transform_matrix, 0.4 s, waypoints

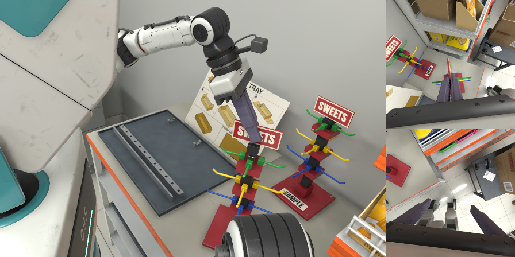R 334 -133 276, 0 0 -100, -17 -98 0, 128. L 484 237 371, 42 -27 -87, -54 -84 0, 4. Base. Camera 239 -263 763, 16 80 -58, 99 -17 4
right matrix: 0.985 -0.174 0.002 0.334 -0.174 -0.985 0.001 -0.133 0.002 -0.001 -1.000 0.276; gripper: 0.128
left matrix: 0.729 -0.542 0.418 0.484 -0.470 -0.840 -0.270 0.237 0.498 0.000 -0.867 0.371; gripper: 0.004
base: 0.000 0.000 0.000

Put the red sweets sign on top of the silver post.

right matrix: 0.985 -0.170 -0.002 0.334 -0.170 -0.985 0.000 -0.133 -0.002 0.000 -1.000 0.276
left matrix: 0.729 -0.541 0.419 0.485 -0.470 -0.841 -0.269 0.238 0.498 0.000 -0.867 0.367; gripper: 0.000
